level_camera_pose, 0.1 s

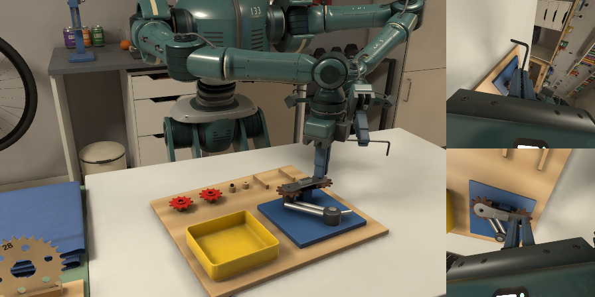R 199 379 733, 0 100 0, 54 0 84, 7. L 308 345 814, -8 49 -87, -4 -87 -49, 3. Base. Camera 1271, 0 41 91, 100 1 0
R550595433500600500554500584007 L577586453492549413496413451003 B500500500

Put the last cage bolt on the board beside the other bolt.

R550593433500600500555500584000 L577586453492549413496413451000
